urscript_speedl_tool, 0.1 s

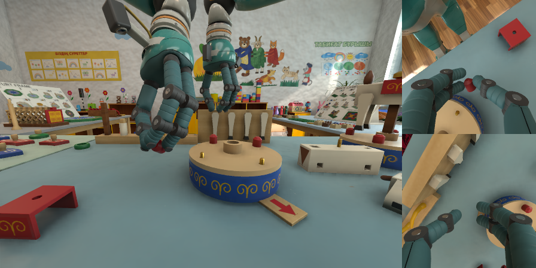R 42 5 379, 0 100 0, 66 0 -75, 21, tips 0 -20 145, 12 19 147, -12 19 147. L -58 40 172, -6 88 -47, -79 25 56, 10, tips 0 14 145, 12 -12 146, -12 -13 147. Base. Head 6 12. Camera 128, 0 21 98, 100 0 0

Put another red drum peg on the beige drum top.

speedl(in_tool([0.000, 0.000, 0.000, 0.00, 0.00, 0.00]), a=5) # right
rq_move(212) # right
set_thumb([0.000, 0.000, 0.000]) # right
set_index([0.000, 0.000, 0.000]) # right
set_middle([0.000, 0.000, 0.000]) # right
speedl(in_tool([0.045, 0.134, -0.016, 1.06, 0.20, -1.15]), a=5) # left
rq_move(243) # left
set_thumb([0.000, 0.000, 0.000]) # left
set_index([0.000, 0.000, 0.000]) # left
set_middle([0.000, 0.000, 0.000]) # left
set_base([0.000, 0.000, 0.00])
set_head([0.00, 0.00])
